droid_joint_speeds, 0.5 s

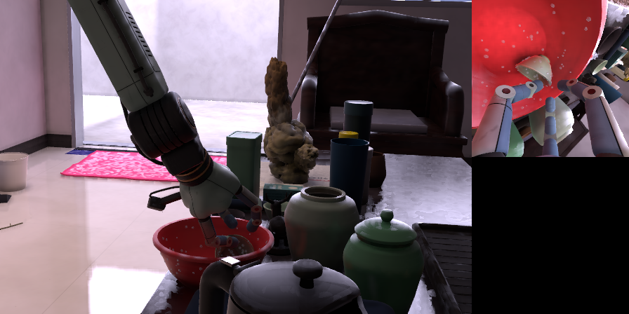R joints -32 73 69 69 34 -139, 404 485 81, -13 63 -77, -29 72 64, 28, tips 0 -22 146, 19 11 147, -19 11 147. Torso joints 163. Camera 1112 -50 408, -78 58 -22, 59 81 3

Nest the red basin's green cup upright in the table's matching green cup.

[-0.02, 0.06, -0.05, 0.02, -0.02, -0.01, 0.79, 0.000, 0.000, 0.000, 0.000, 0.000, 0.000, 0.000, 0.000, 0.000, 0.000]
